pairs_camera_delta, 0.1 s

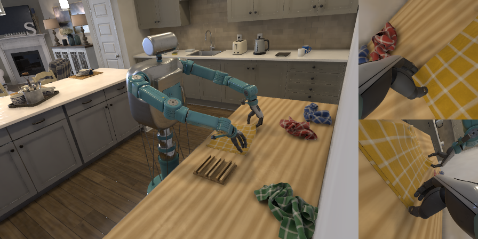R 349 159 1262, 44 87 21, 51 -44 74, 28, tips 16 25 124, 21 69 125, 4 68 125. L 480 31 1501, -24 78 57, -83 -47 30, 28, tips 15 -25 124, 21 -69 125, 4 -68 125. Base. Camera 1616, -11 -90 -43

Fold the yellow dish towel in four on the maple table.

R: position x=-7 y=-16 z=-9 rotation rx=+0.4 ry=-0.3 rz=+0.6 grip=-1 thumb thumb_x=+0 thumb_y=+0 thumb_z=+0 index index_x=+0 index_y=+0 index_z=-1 middle middle_x=+0 middle_y=+1 middle_z=+0 | L: position x=+4 y=-16 z=-10 rotation rx=-2.2 ry=+4.2 rz=-2.2 grip=+1 thumb thumb_x=+0 thumb_y=+0 thumb_z=+0 index index_x=+0 index_y=+0 index_z=+0 middle middle_x=+0 middle_y=-1 middle_z=+0
